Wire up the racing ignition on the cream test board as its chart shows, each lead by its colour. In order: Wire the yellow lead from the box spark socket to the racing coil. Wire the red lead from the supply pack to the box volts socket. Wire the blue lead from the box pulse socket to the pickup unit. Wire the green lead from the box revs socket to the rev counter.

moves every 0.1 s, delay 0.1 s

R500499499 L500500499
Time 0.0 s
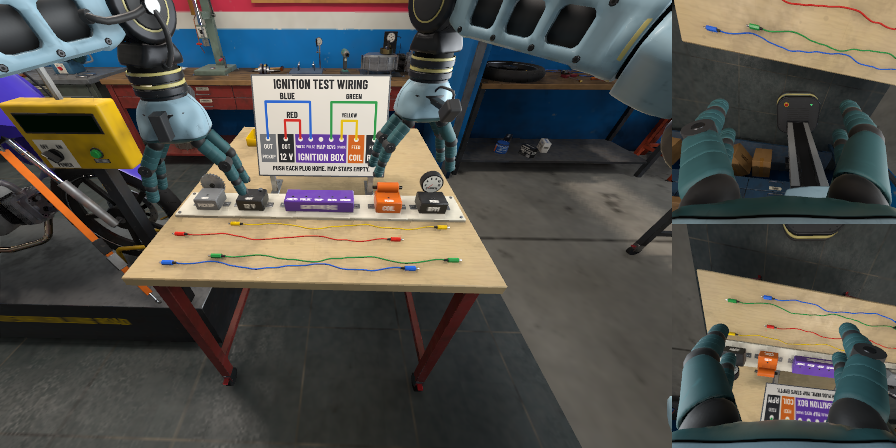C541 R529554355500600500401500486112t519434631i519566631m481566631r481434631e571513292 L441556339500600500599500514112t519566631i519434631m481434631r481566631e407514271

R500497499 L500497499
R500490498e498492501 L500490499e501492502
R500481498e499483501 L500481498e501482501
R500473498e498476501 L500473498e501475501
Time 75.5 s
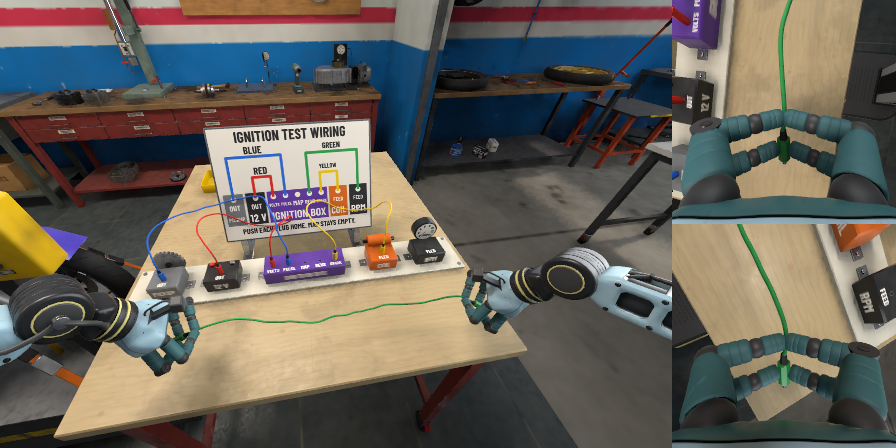C541 R569628330466588532527477593000t519495608i519507608m481511608r481489608e621559245 L427621309537589526528517405000t519505608i519494608m481489607r481512607e367559229

R500479504510513516500 L513478511512497485500
R499478506510513517500 L514479513511497485500
R499478508510513517500 L516480516511497484500
R499478510510513517500 L518481518511496484500
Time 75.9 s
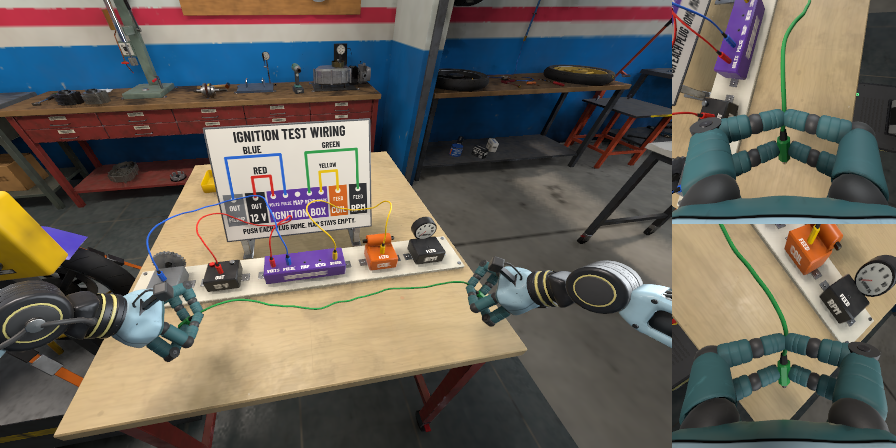C541 R569620332457576548547473584000t519495608i519507608m481511608r481489608e621561236 L431613313550577540535524410000t519506608i519494608m481489607r481512607e367558225

R499478512510513517500 L520483520511496483500
R498479515511513517500e497510491 L523485521510496483500
R497479518511512518500e498510496 L526487524510495482500
R496479521510512518500 L529489526509494482500
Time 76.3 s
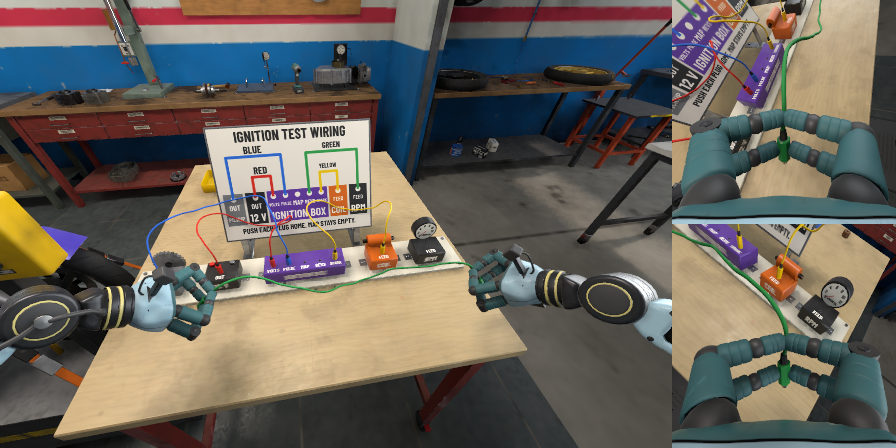C541 R568611338452557566567476570000t519495608i519507608m481511608r481489608e620564231 L439605322563557552546527415000t519505608i519494608m481489607r481512607e367559228

R497481525510511518500 L532491528509493481500
R496482528510511517500 L533492530508492480500
R496484530509510516500 L535492531508491479500
R495485532509509515500 L536491532508490479500
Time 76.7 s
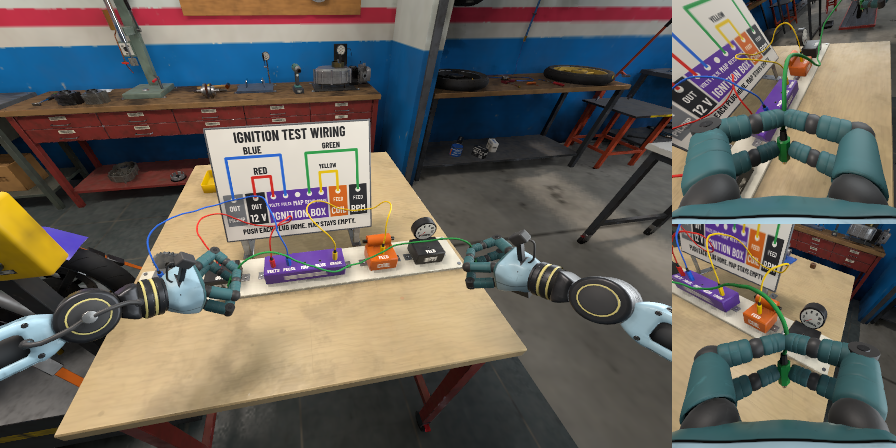C541 R567604347451538579581485557000t519495608i519507608m481511608r481489608e620565234 L450601332569536562558524422000t519505608i519494607m481489607r481511607e369564237

R494486535509509514500e502483541 L538491533508489480500
R494488537509509512500 L540491534507488481500
R494491541509509511500 L542491537507486483500
R493495544509509509500e490491553 L545492539506483486500
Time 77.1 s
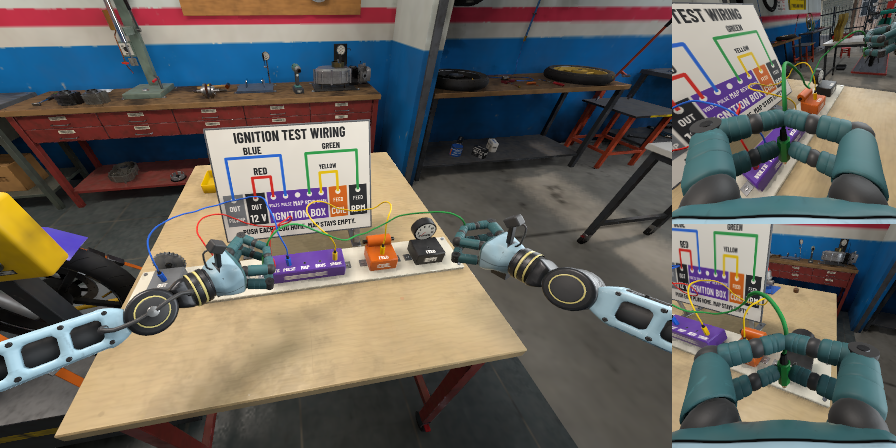C541 R565599360455520587588494547000t519495608i519507608m481511608r481489608e621561247 L464598345567513573572514432000t519505608i519494608m481489607r481511607e375569253

R493504543509508507500e486497554 L546496541504480489500
R493513539508508505500e482502552 L544502539502478493500e554511555
R494520530505507504500 L536511532499480498500
R495523520503506503500 L527517524497483501500e547504534
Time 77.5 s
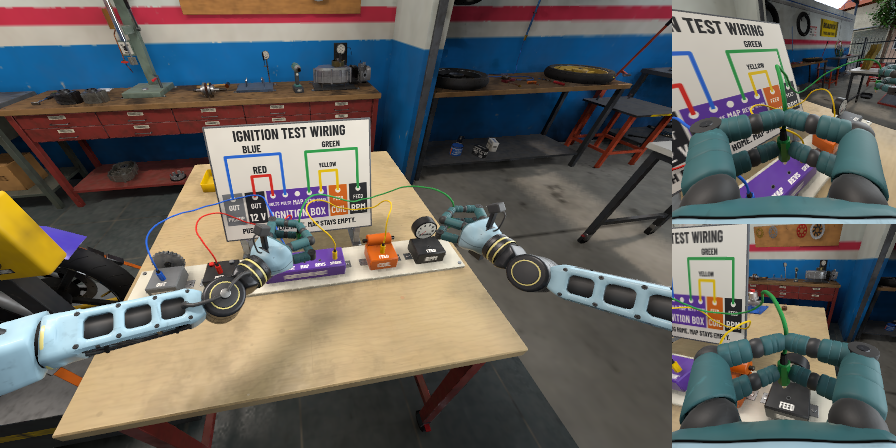C541 R564597374462508592592499538000t519495608i519507607m481511608r481489608e617558265 L477595358553500585585506447000t519505608i519494608m481489607r481511607e390573272

R496529513 L517530519e539507523
R496534510501502500500 L511539516499495500500e532513514
R496534507 L506543513
R497531505 L502540509
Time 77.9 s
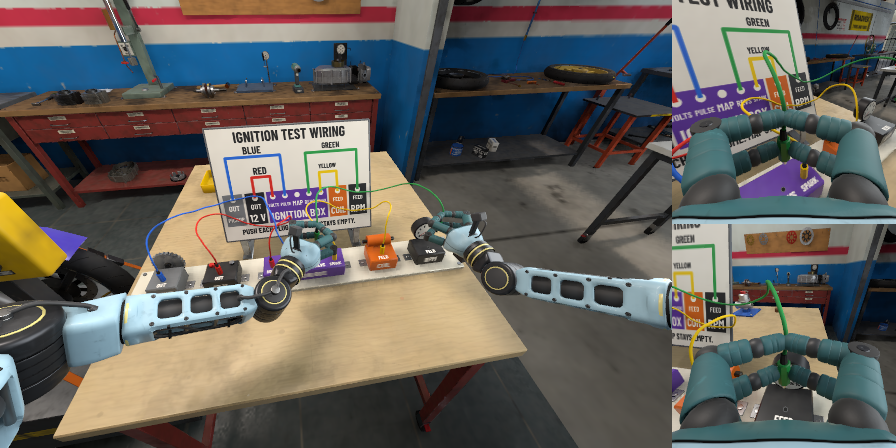C541 R562608382467503594595500533000t519495608i519506607m481511608r481489608e611561277 L486605369537501593593504463000t519505608i519494608m481489607r481511607e404576281

R497524503 L500532505
R498518501e492513508 L500525502
R498511500 L500515500
L500507499
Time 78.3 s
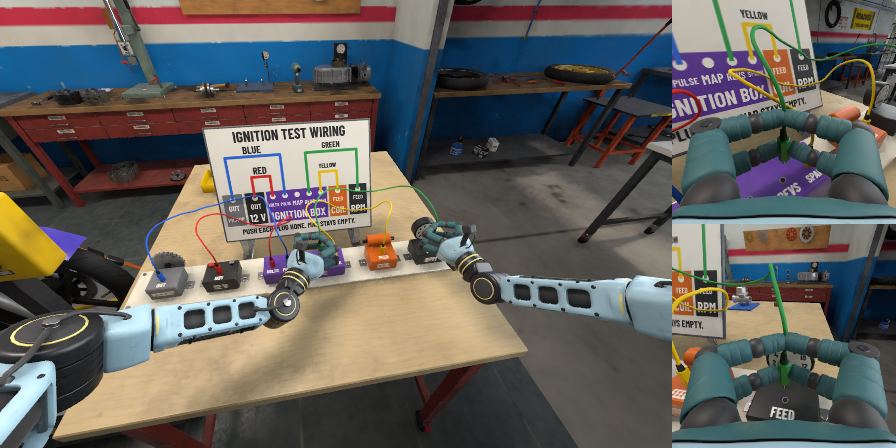C541 R562617384467503595595500533000t519495608i519506607m481511608r481489608e607565281 L487617371536501593593504464000t519505608i519494608m481489607r481511607e410582281

hold
L499501499
R499499499
hold
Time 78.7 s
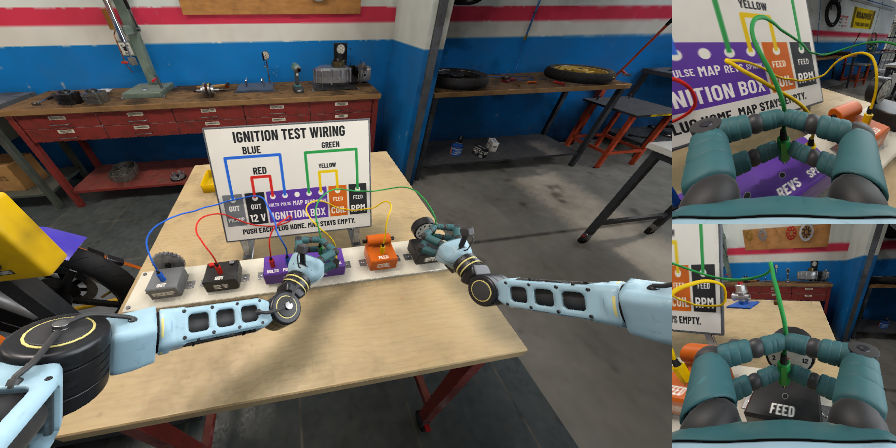C541 R562620384468503595595500532000t519495608i519506607m481511608r481489608e606566282 L487620372536501593593504464000t519505608i519494608m481489607r481511607e411583281

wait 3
L499498498
L498498498
hold
hold
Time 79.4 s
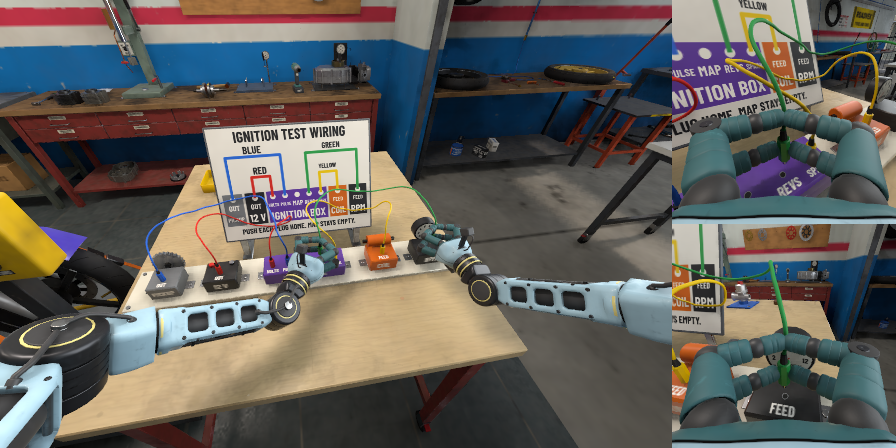C541 R562620384468503595595500532000t519495608i519506607m481511608r481489608e606566282 L487619372536501593593504464000t519505608i519494608m481489607r481511607e410583281

R499498499
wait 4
R499500498 L499500499
R499502498 L499503499
R499505499 L498506498
